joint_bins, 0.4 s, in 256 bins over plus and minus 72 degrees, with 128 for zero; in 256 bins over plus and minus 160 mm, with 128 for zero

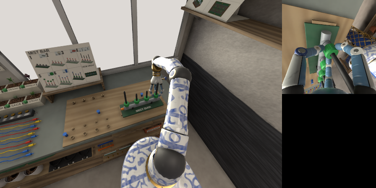R joints 37 62 34 62 -27 91 -166, 518 -180 854, -42 14 -90, -84 30 44, 34, tips 0 -22 145, 24 13 146, -23 12 146. Torso joints 493. Base. Camera 14 125 1515, 62 -22 -75, -34 -94 0

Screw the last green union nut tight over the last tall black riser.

145 118 124 147 157 104 181 33 128 130 127 126 127 127 130 126 126 128 128 128 128
